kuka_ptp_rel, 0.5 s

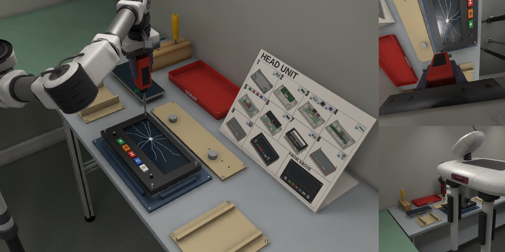R joints 79 111 -74 116 -64 94 -48, 629 -104 1077, 1 0 -100, -100 0 -1, 42. Torso joints 641. Base. Camera 99 -1079 1804, 45 61 -65, 81 -58 1

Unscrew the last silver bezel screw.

PTP_REL {A1 -6.00, A2 1.45, A3 1.61, A4 -4.77, A5 1.35, A6 2.82, A7 13.41}
GRIP(31.9)
